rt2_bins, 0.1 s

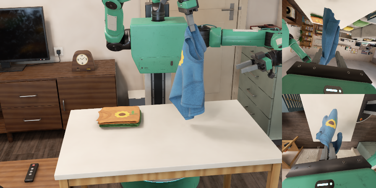R 577 124 1274, 2 23 -97, -97 -22 -7, 4. L 550 357 1078, 13 -96 -24, 99 13 -1, 46. Base. Camera 2009 -78 1586, -92 -2 -39, 0 100 -3

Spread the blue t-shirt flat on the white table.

0 128 128 128 128 128 128 240 135 120 130 127 128 125 149 128 128 128
